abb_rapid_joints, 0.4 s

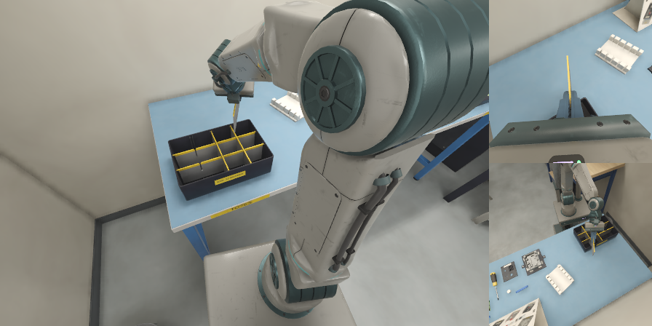R joints 6 3 18 115 145 -33 53, 568 35 183, 59 -18 -78, -29 -96 0, 2. Torso joints 418. Camera -3 134 563, 61 -13 -78, -21 -98 0
MoveAbsJ [5.7,2.7,17.7,114.9,144.8,-32.7,53.4], vmax, fine, tool0;
g_MoveTo 2.3;
Set_torso [418.0];

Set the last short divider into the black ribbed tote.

MoveAbsJ [0.6,-5.3,21.7,123.0,153.0,-29.4,44.1], vmax, fine, tool0;
g_MoveTo 0.3;
